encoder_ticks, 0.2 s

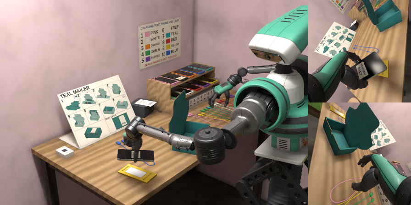R joints 24 83 -30 116 93 -42 -29, 456 -280 132, 14 1 -99, 64 77 10, 63, tips 15 8 124, 24 85 125, 7 86 125, -10 40 66, -22 39 59. L joints 15 82 -16 97 110 -51 -54, 481 402 136, 13 1 -99, -65 76 -8, 68, tips 15 -7 124, 24 -91 125, 6 -91 125, -10 -43 56, -22 -41 51. Torso joints 279. Base. Camera -418 1414 921, 57 -73 -38, -79 -61 -2
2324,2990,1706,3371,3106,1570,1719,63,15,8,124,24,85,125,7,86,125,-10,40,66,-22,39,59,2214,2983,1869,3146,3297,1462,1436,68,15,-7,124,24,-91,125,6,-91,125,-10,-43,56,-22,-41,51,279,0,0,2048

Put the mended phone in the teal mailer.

2323,2993,1706,3373,3107,1572,1719,62,15,8,124,24,85,126,7,86,125,-10,40,66,-21,39,59,2211,2987,1871,3148,3301,1465,1435,54,17,-31,121,23,-79,126,6,-79,124,-10,-43,56,-21,-41,51,279,0,0,2048
